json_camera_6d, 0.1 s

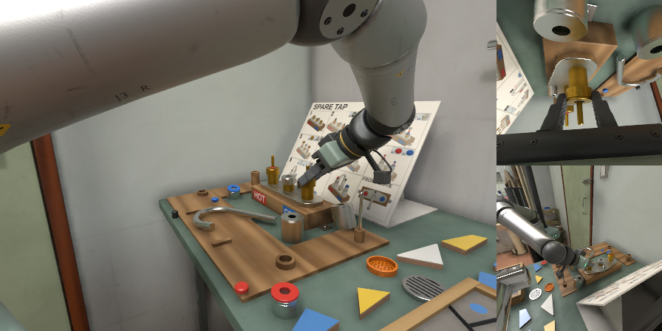R 142 29 649, -49 54 69, -72 19 -66, 36. Base. Camera 285, -4 -97 -23
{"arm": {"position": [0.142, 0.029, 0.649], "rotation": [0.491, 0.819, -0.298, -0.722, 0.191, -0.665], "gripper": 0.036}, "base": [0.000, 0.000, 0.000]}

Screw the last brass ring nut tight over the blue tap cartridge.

{"arm": {"position": [0.142, 0.030, 0.649], "rotation": [0.477, 0.822, -0.311, -0.741, 0.187, -0.645], "gripper": 0.046}, "base": [0.000, 0.000, 0.000]}
